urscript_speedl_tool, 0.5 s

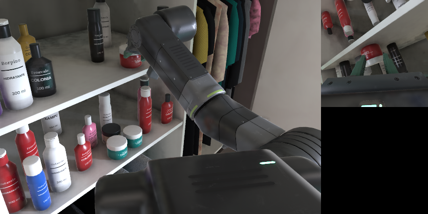R -63 260 745, -44 55 71, -90 -28 -34, 42. Camera 1796, 2 50 87, 100 -3 0

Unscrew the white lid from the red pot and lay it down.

speedl(in_tool([0.005, -0.001, 0.004, 0.01, 0.02, 0.04]), a=5)
rq_move(157)
